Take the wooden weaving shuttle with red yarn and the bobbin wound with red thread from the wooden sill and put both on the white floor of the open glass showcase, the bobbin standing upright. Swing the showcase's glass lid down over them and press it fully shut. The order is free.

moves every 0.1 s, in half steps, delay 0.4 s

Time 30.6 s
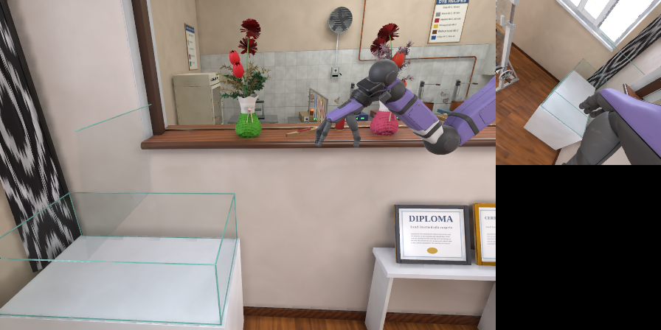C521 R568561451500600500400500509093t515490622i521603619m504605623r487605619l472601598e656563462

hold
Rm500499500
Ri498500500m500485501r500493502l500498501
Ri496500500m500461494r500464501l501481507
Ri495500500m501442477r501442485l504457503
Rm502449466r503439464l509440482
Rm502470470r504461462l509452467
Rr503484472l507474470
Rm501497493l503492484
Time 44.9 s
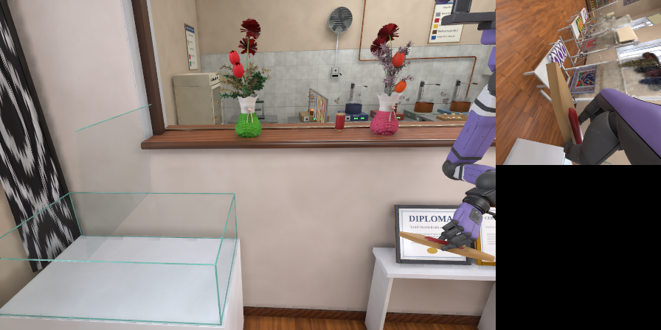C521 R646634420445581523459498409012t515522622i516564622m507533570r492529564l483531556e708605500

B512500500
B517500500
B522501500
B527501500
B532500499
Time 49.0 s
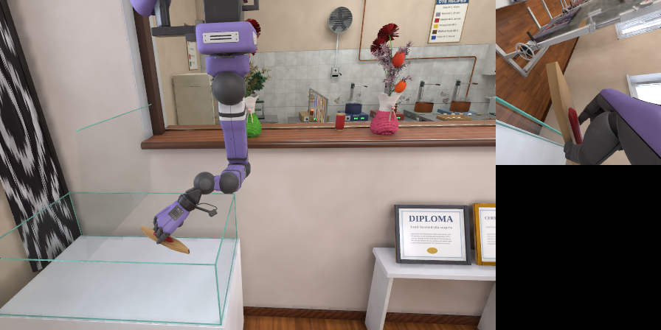C521 R419634439446580524458498409012t515522622i516564622m507533570r492529564l483531556e481605518

B518500500
B512500500
B507501500
hold
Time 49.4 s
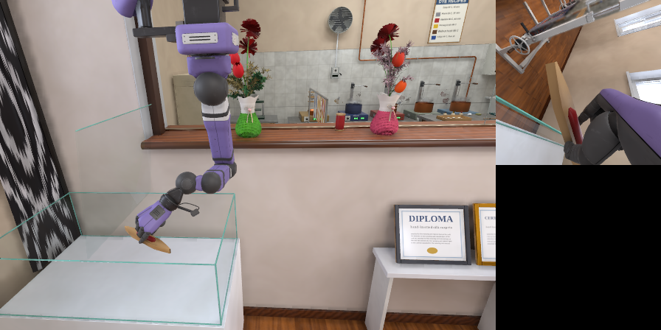C521 R406634440446580524458499409012t515522622i516564622m507533570r492529564l483531556e468605519

hold
hold
hold
hold
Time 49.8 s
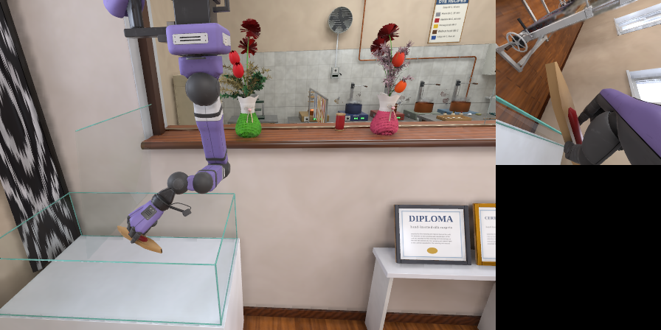C521 R401634440446581524458498409012t515522622i516564622m507533570r492529564l483531556e465605519

R497502515502504500500
R490508534502508502500
R483514562504514501500
R477520584508520500500
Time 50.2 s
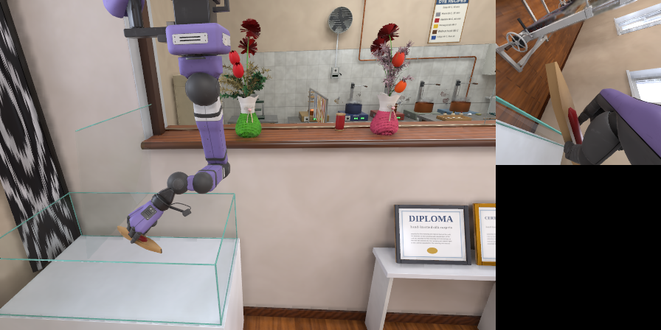C521 R402634440446581524458499409012t515522622i516564622m507533570r492529564l483531556e465605519

R473530593513524502500
R471542595513526504500
R471558585511524504500
R475574570509520504500
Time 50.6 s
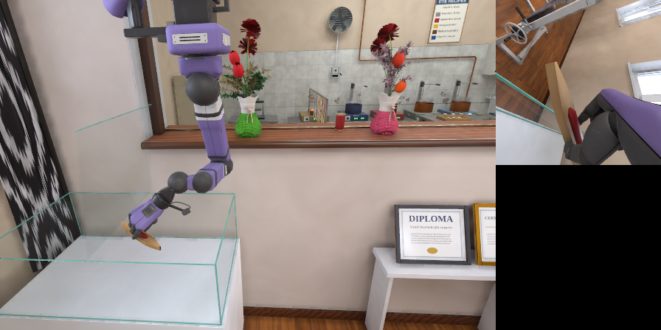C521 R398637453448579533449502414012t515522622i516564622m507533570r492529564l483531556e470602525

R475588550505512505500
R476596533
R481598516498498502500
R481596506496492503500
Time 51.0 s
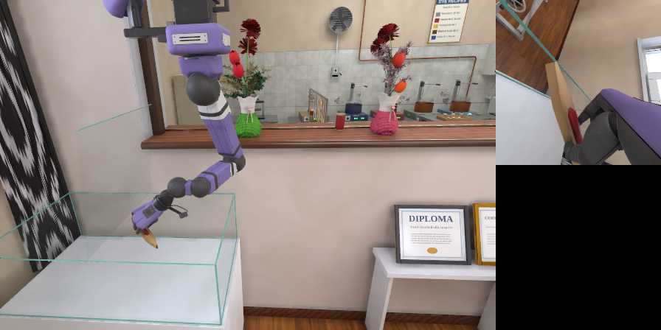C521 R392649472454574548434507425012t515522622i516564622m507533570r492529564l483531556e485600524

R484594501496488503500
R487592498494484503500
R490590502494484501500
R498588502493484497500
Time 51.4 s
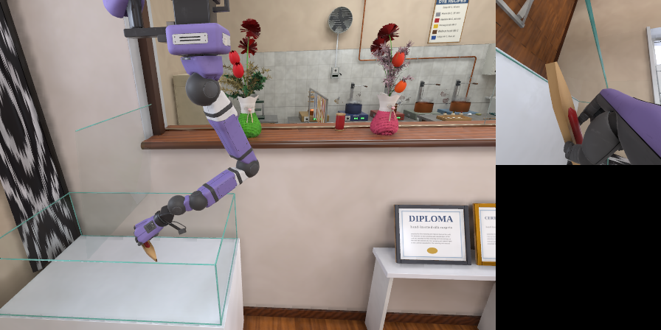C521 R388670477452573549434506425012t515522622i516564622m507533570r492529564l483531556e498601507

R507586505493486495500
R516586507493488493500
R520586506490488492500
R519586503489490494500
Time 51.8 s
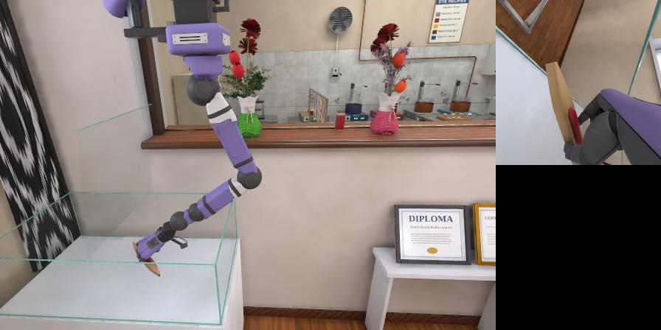C521 R386691477448575540442504418012t515522622i516564622m507533570r492529564l483531556e496605486

R514584501489494498500
R512572500
R506556499498498498500
R506536499
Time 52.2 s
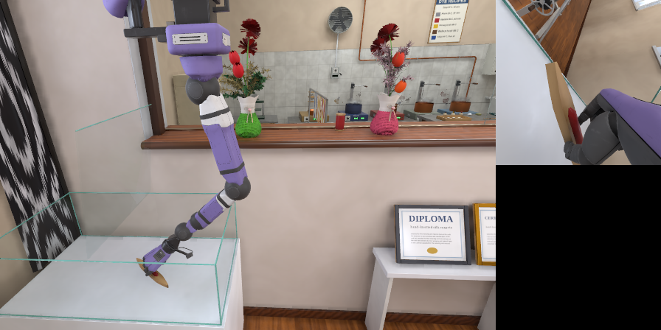C521 R390710477448580531450501414012t515522622i516564622m507533570r492529564l483531556e482609476

R502518502
R504508499
hold
hold
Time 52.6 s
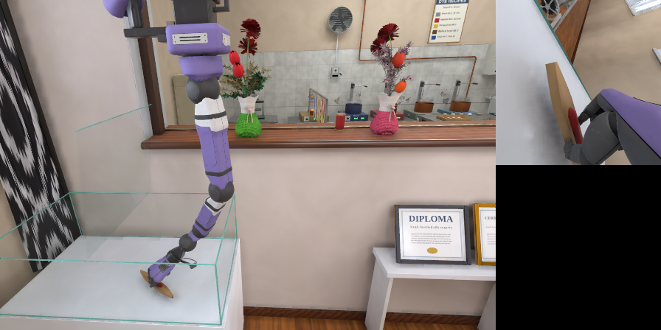C521 R392722477447580528451498413012t515522622i516564622m507533570r492529564l483531556e469611480

hold
R500504500
R500508500
R500510500
R500510500
R500512500
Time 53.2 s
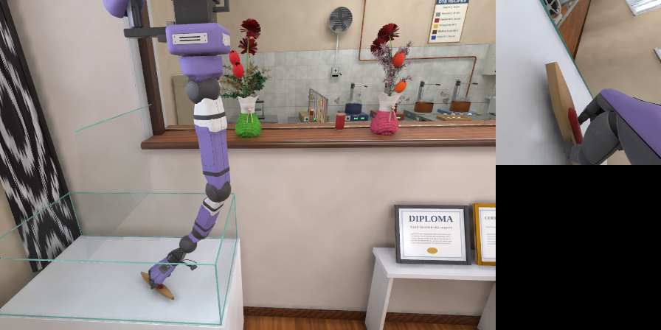C521 R392723477448581528451498413012t515522622i516564622m507533570r492529564l483531556e467612481

R500512500
R498510500
R500500500
hold
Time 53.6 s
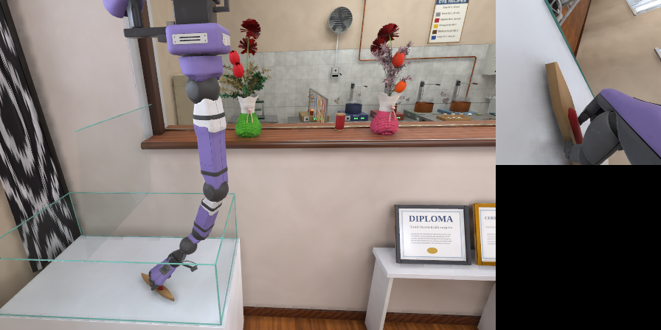C521 R392726477448581528451498413012t515522622i516564622m507533570r492529564l483531556e463612484

hold
hold
hold
hold
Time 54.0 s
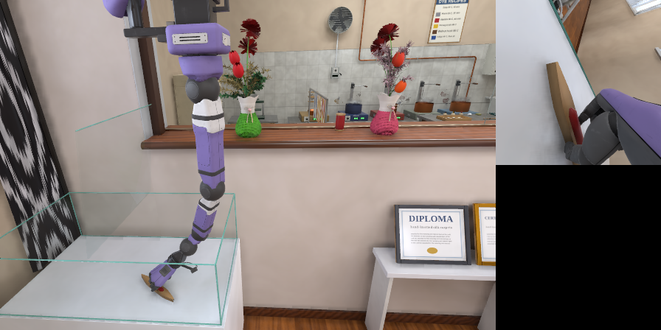C521 R392727477448581528451499413012t515522622i516564622m507533570r492529564l483531556e462612484

Rt503516496i502487497
Rt502508499i501494499
Rt500499500i500501500r500501500
Rt500499500i500502500r500500499
Rt500498499i500503500r500499500
Rt500497499i499503500r500499500
Rt500493500i499512500m500500504r500500503l500500502
Rt500496500i499511500m500501506l500500508
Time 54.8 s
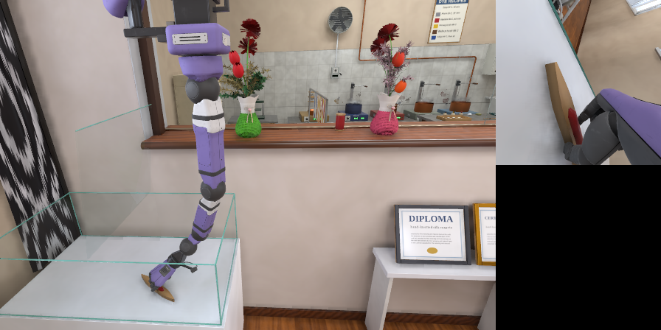C521 R392727477448581528451499413014t515520622i516565623m507533570r492529564l483531556e462612484

Rt500500501m499502511r499502509l500500510
R500494500t500503500i500502500m500501506l500501510
R500484500t500503500m500500507r499501504l500501506
R502466502498502498500m500502507r500501503
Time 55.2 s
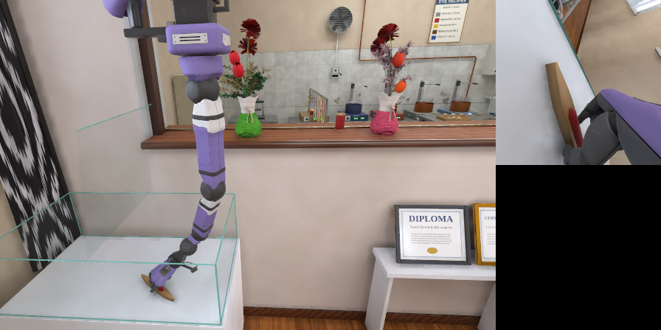C521 R392727477448581528451499413025t515514622i515575623m507533573r492529566l483531559e462612484

R501446506r500501503l500501502
R506430519502508498500m500501503l500501502
R509422537504514497500m500501502r500500502l500501502
R517420556503522495500
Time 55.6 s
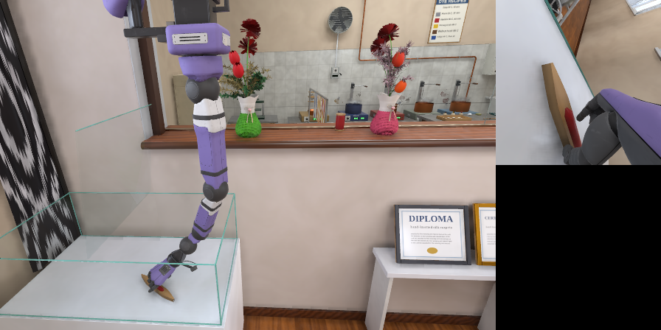C521 R392723477448581527451498413024t515517622i515577623m507534583r491531575l482532567e468611481

R520424572503528493500
R529430580504532491500l500500501
R534434583504534491500
R540436582507534493500
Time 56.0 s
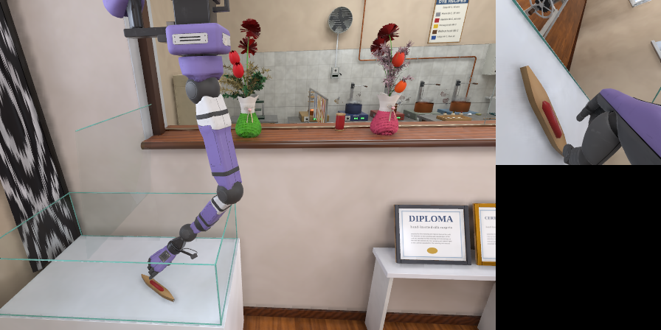C521 R394707485454582533442501418024t515518622i515577623m507536586r491531578l482533569e482608467

R542438584507534493500
R546440581507536493500
R550440582507536493500
R555440575507536493500
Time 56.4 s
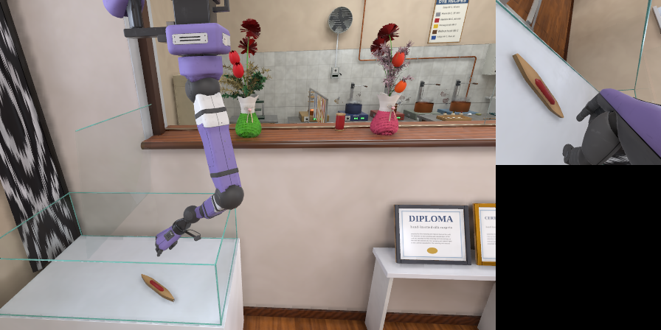C521 R402692502469584545425507435024t515518622i515577623m507536587r491531578l482533570e477603450

R557442577509538492500
R564444569507538493500
R567444565507538495500
R568446558507538497500
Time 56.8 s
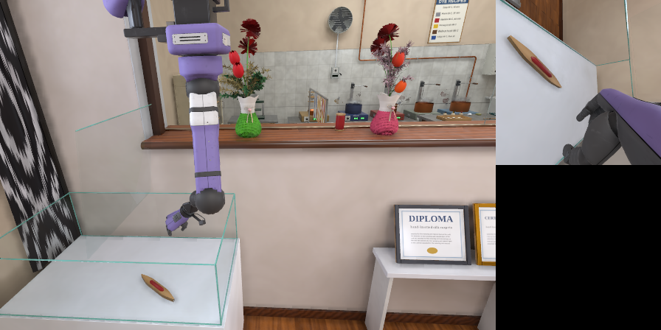C521 R413678519486583555411514457024t515518622i515577623m507536587r491531578l482533570e461600440

R571450552507538497500
R572452547505538495500
R573454539506538497500
R573456533506540497500
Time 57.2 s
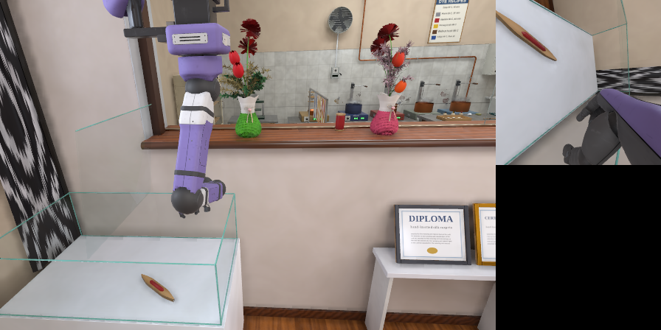C521 R428666534506580560403519485024t515518622i515577623m507536587r491531578l482533570e443599441

R572458527506540497500
R573462521504538499500
R573464519504538501500
R574468515504540499500
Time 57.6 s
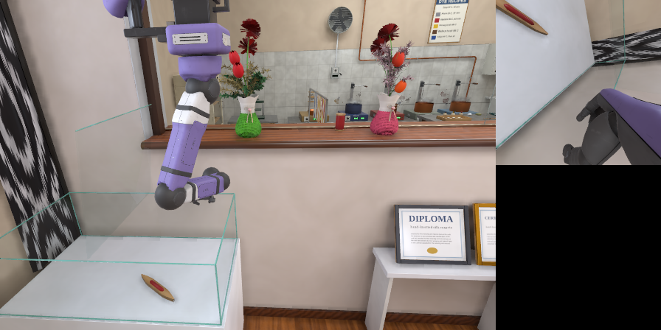C521 R444656543525577559403521514024t515518622i515577623m507536587r491531578l482533570e430598448

R571470511504540499500
R571474507506538501500
R572476507507538503500
R572478505507538503500
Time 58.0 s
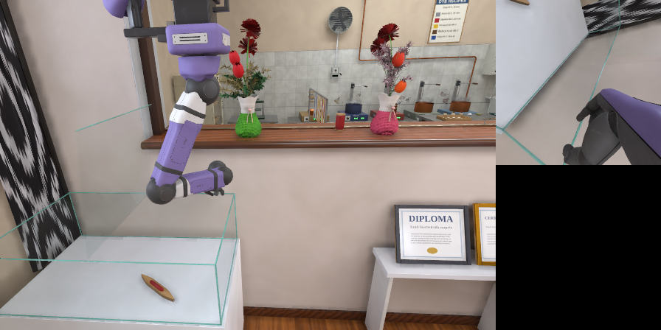C521 R460648547541575551412520542024t515518622i515577623m507536587r491531578l482533570e421598457

R571482501507538503500
R571484499507538503500
R571484497509538502500
R570484495511538504500
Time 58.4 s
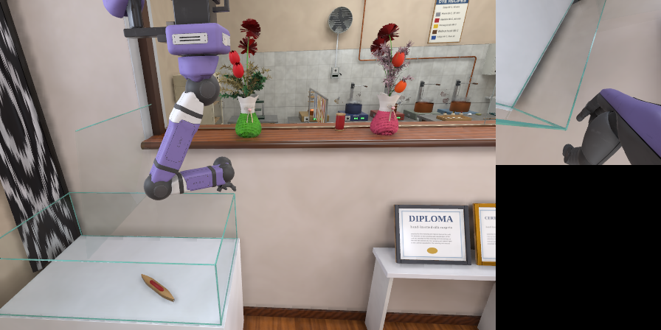C521 R476643548553574541427516567024t515518622i515577623m507536587r491531578l482533570e417599466

R568486493511538504500
R568486493511538504500
R565484490513536504500
R567482489515536503500
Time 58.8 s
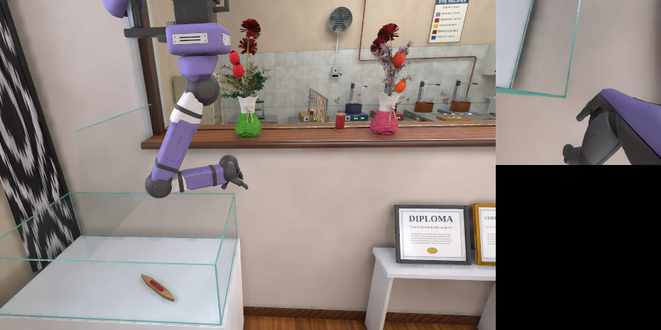C521 R491639547561574529449509585024t515518622i515577623m507536587r491531578l482533570e416599470

R567480487515536505500
R563478486517534503500
R561476487519534503500
R558474483519534503500
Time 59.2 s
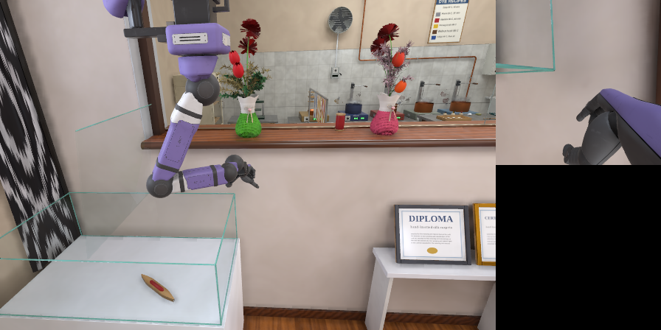C521 R506636545565574518474498597024t515518622i515577623m507536587r491531578l482533570e418600471

R560468485521532502500
R558464483523530502500
R558462485523530502500
R556460485525530501500
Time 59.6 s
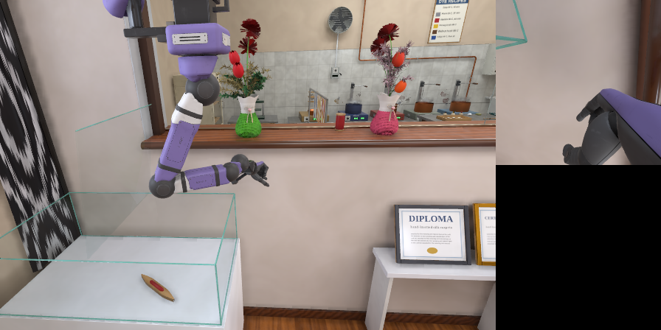C521 R520631542566574512500485599024t515518622i515577623m507536587r491531578l482533570e419601472

R558456485527530501500
R559452487527528501500
R559450489527526503500
R559446491529524505500
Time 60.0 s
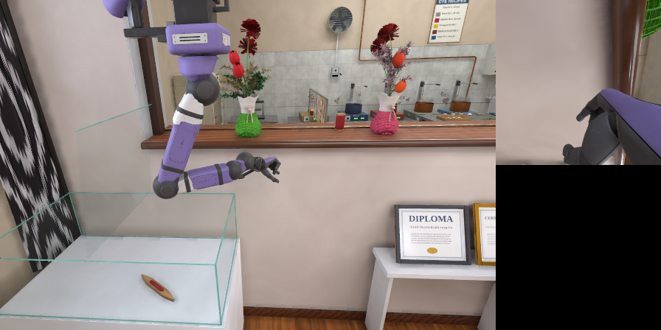C521 R533623539567574510522468592024t515518622i515577623m507536587r491531578l482533570e423603473

R560444495529524505500
R563442498530522507500
R564438502532520508500
R564434504532520508500
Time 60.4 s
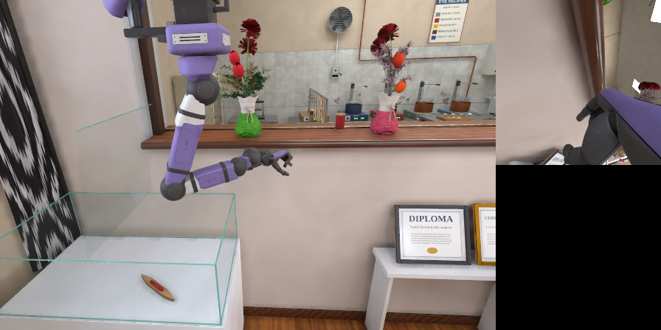C521 R545612536567574512541451577024t515518622i515577623m507536587r491531578l482533570e430606475

R563434509532518510500
R564434514533514512500
R566432518533512514500
R567432522534512516500
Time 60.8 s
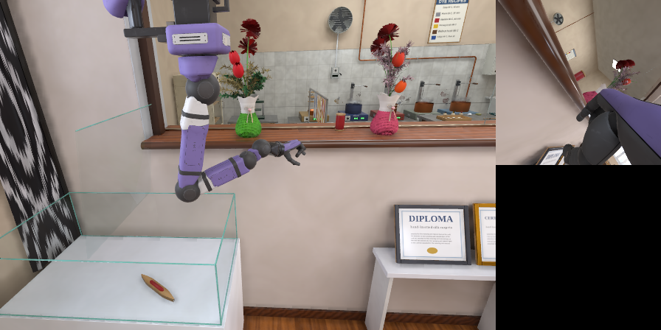C521 R559599537564574519555438556024t515518622i515577623m507536587r491531578l482533570e444610479

R567434530534510516500
R568436538532508518500
R571440542532506520500
R572444547530504521500
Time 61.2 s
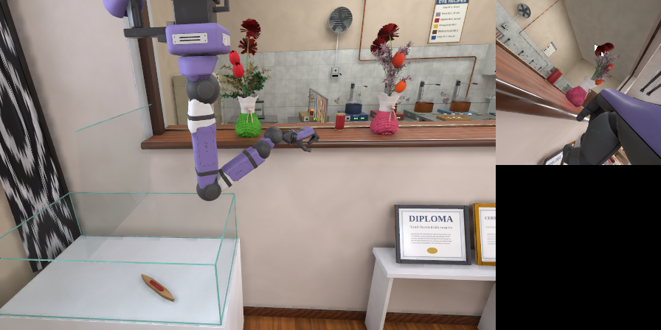C521 R573584541559574532567433533024t515518622i515577623m507536587r491531578l482533570e464612486

R569450552529504523500
R566454557528504527500
R563462555528504529500
R559468552526504530500
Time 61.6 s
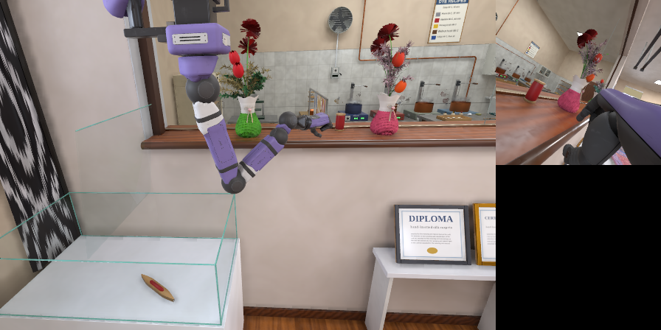C521 R588571551549573547578439514024t515518622i515577623m507536587r491531578l482533570e488607495

R554474551524504530500
R550476548522506530500
R547480546520508531500
R543484547520508533500
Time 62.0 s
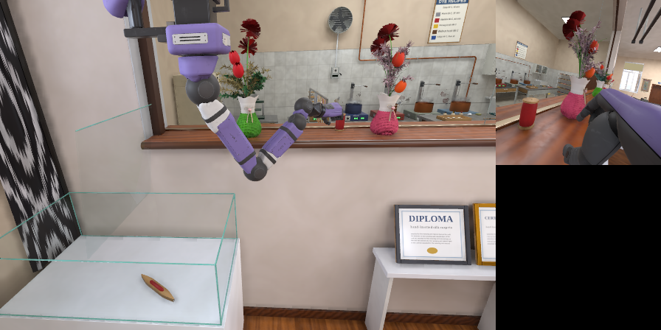C521 R601563564535571561589455500024t515518622i515577623m507536587r491531578l482533570e508597502

R542488549518508533500
R538498552516510530500
R531510557513510526500
R521518547510508519500
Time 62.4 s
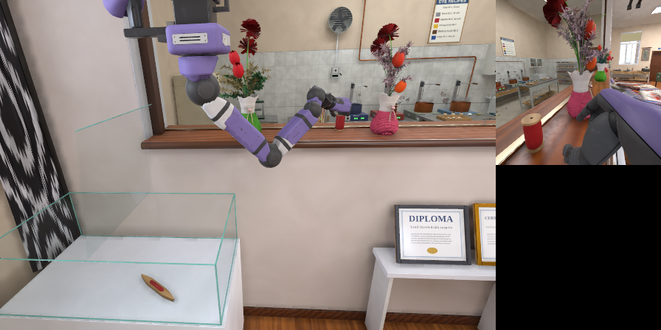C521 R611558575522568570597478490024t515518622i515577623m507536587r491531578l482533570e522585508

R514516532504506509500
R507512515
R501504506
hold
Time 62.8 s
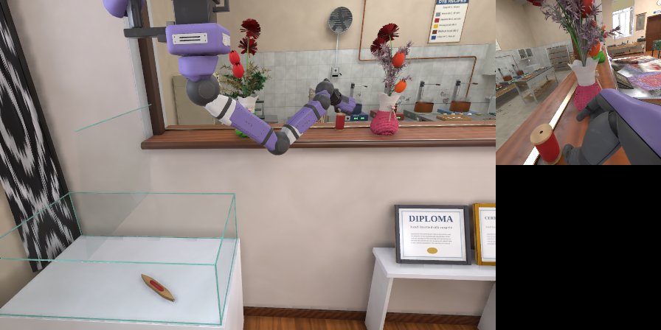C521 R618560586514564576598499483024t515518622i515577623m507536587r491531578l482533570e528576515

hold
R500500500
Rt500499500i500502500m499501501
Rt500493502i501509500m499506509
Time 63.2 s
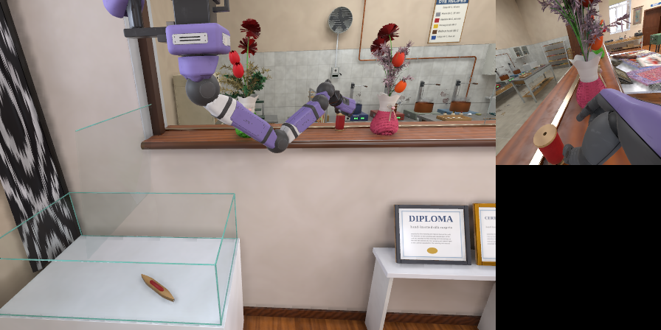C521 R619561589514564575598500481024t515518622i515577623m507536587r491531578l482533570e527576517

Rt500483502i502517499m498522528
Rt501479500i505522496m499549534
Rt500480498i506518496m501559524
Rt500487498i506510497m502541509
Ri504504499m502525500
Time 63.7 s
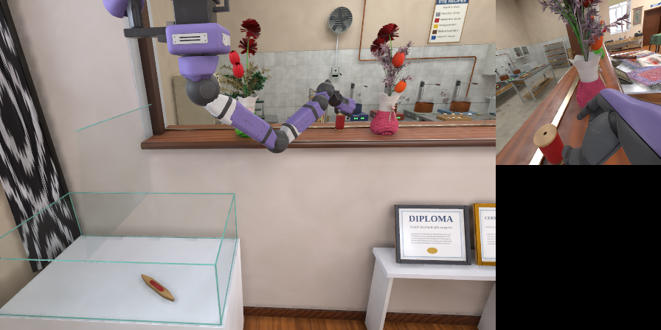C521 R619561589514564575598500481039t515510624i516586623m505543598r491531578l482533570e527576517

hold
Rt500501500i501500500m500502500
R501504506t500505500i500495501m500494500
R502510512m500494500
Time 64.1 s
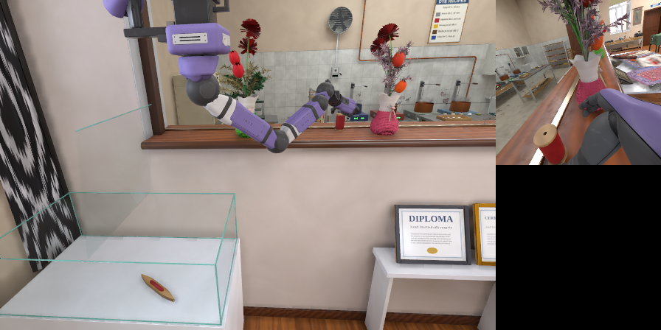C521 R619561589514564575598500481093t515491622i523603619m506599623r491531578l482533570e527576517

R501520526t500505500i500497501m500495500
R503530540t500505500i500496502m500494500
R505536550t500505500i500488503m500494500
R508538551t500505500i500499500m500495500
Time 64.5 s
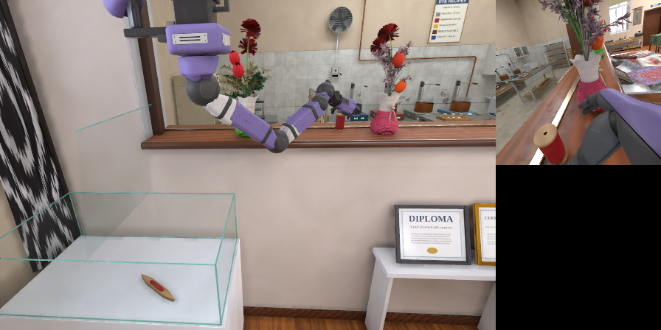C521 R619562590514564575598500482090t515494622i523600620m507599623r491531578l482533570e526576518

R507536548t500505500i500498501m500495500
R505532540t500505500i500493501m500495500
R505524528t500504500i500487501m500495500
R503514518t500504500i500491501m500495500
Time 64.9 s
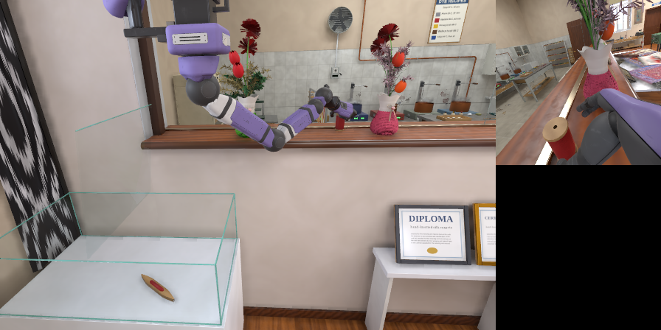C521 R620569600514564575598500482077t515500622i523592622m506592623r491531578l482533570e524576524

R502504510t500503500i500495500m500495500
Rt500503500i500495500m500495500
R500500500t500503500i500496500m500495500
Rt500504500i500496500m500495500
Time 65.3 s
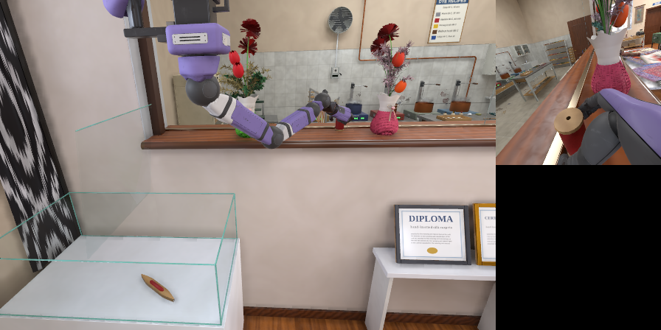C521 R621575606514564575598500481065t515505622i523583623m506587623r491531578l482533570e523574527

Rt500505500i500495500m500495500
Rt500505500m500495500
Rt500505500i500495500m500495500
Rt500505500i500495500m500495500
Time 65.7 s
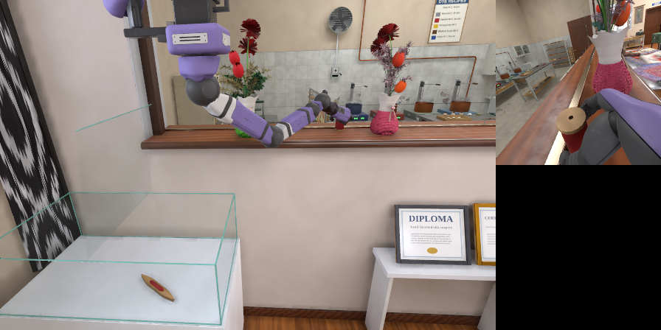C521 R621575607514564575598500481055t515509622i523579623m506580623r491531578l482533570e523574528

Rt500504500i500497500m500495500
Rt500501500m500499500
Rt500508498i500496499m500497499r500500498l501500499
Rt501515497i500493499m500494498r500499496l501499496
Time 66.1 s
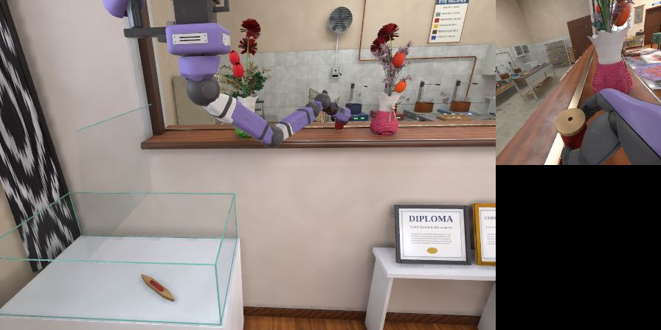C521 R621575607514564575598500481045t515514622i523574623m506575623r491531578l482533570e523574528

Rt501518497i499491499m500492498l502499496
Rr500499496l502499496
Rt501518497i499489499m499491498r500499496l502500496
Rr500499496l501499496
Rt501518496r500499496l501499496
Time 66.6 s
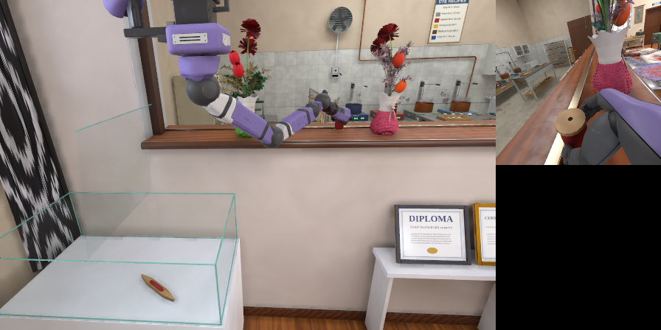C521 R621575607514564575598500481043t515516622i524573623m507574623r492531575l482532567e523574528

Ri499490498r500499496l500499496
hold
Rr500499496l500500498
R500494500r500499496l500501498
R500484500
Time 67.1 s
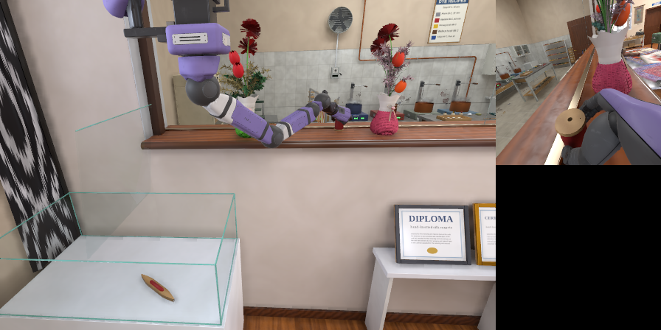C521 R621575607514564575598500481042t515515622i524572623m506573623r492529570l484530560e523574528

R499466494502500500500r500500497
R497448484502502498500
R495442462503504495500
R488448437504508491500r500501498
R481468412506510489500
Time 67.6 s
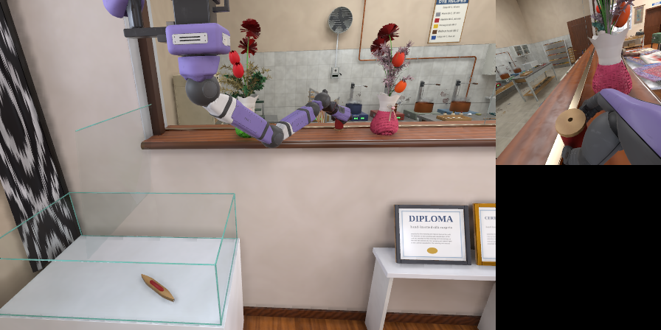C521 R621573607514564575598500481042t515515622i524572623m506573623r492528566l483531557e523573528

R476484403506512487500
R476496393505512485500
R472500393505512485500
R470504394503512485500
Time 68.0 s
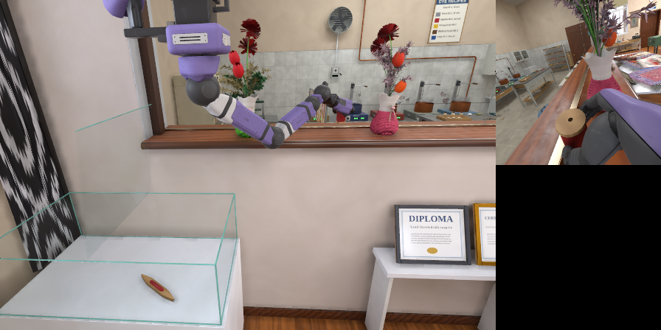C521 R620561596521561576597496477042t515515622i524572623m506573623r492528565l483531557e521579523

R467508398501512486500
R461516400500512488500
R455526403500512492500
R449536412499512494500
